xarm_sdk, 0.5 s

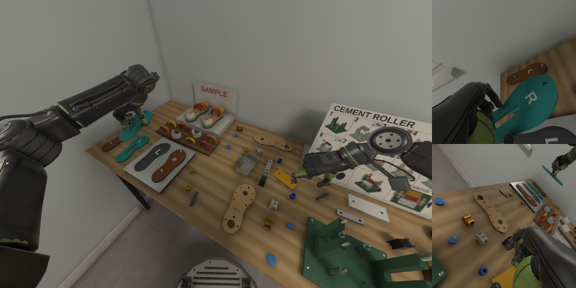R 360 -297 112, 0 0 -100, 16 99 0, 39, tips 16 10 115, 15 84 116, 6 43 74, -10 40 66, -22 39 59. L 572 332 186, 0 1 -100, -18 -98 -1, 31, tips 16 -16 108, 16 -78 109, 6 -46 63, -10 -42 56, -22 -42 51. Base. Head 1 44. Camera 105 1 542, 72 1 -70, 2 -100 0
right.set_servo_cartesian([360.4, -297.1, 112.4, -179.9, -0.2, 170.9])
right.set_gripper_position(342)
right.move_thumb(15.5, 10.0, 114.8)
right.move_index(14.9, 84.2, 116.2)
right.move_middle(6.1, 43.1, 73.7)
right.move_ring(-9.9, 40.4, 65.6)
right.move_little(-21.5, 39.1, 59.3)
left.set_servo_cartesian([571.6, 332.3, 186.4, -179.2, 0.0, -10.2])
left.set_gripper_position(273)
left.move_thumb(16.2, -15.9, 108.4)
left.move_index(15.9, -77.8, 109.3)
left.move_middle(6.2, -45.6, 62.6)
left.move_ring(-10.0, -42.4, 56.0)
left.move_little(-22.0, -42.2, 50.5)
base.move(0.0, 0.0, 0.0)
head.move(1.0, 44.2)

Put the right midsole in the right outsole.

right.set_servo_cartesian([360.5, -297.4, 112.7, -179.9, -0.1, 170.9])
right.move_thumb(15.5, 9.9, 114.8)
right.move_index(15.4, 83.7, 115.4)
right.move_middle(6.1, 43.2, 73.1)
right.move_ring(-9.9, 40.4, 65.7)
right.move_little(-21.0, 39.1, 59.1)
left.set_servo_cartesian([508.0, 234.1, 188.1, -179.7, 0.1, -26.8])
left.set_gripper_position(140)
left.move_thumb(16.7, -27.0, 106.1)
left.move_index(17.8, -65.3, 105.7)
left.move_ring(-10.5, -41.9, 56.7)
left.move_little(-21.6, -42.2, 50.4)
base.move(0.1, 0.0, 0.0)
